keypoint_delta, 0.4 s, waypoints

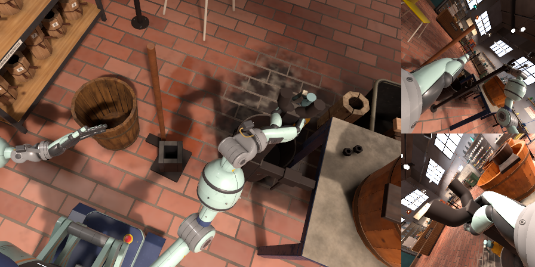R 296 674 376, 36 11 93, 93 3 -37, 12, tips 13 36 122, 21 64 124, 4 61 123, -12 69 121. L -308 920 312, 89 0 -45, -45 -3 -89, 28, tips 55 -104 75, 26 -140 101, 5 -154 102, -18 -145 97. Camera 1719, 6 92 39, 100 -7 0

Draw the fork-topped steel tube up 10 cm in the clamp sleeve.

R499480492512498496490497505t506528487i500484496m501496499r500496499 L499499498498500497502500505t500500500i501498497m500500500r500500500
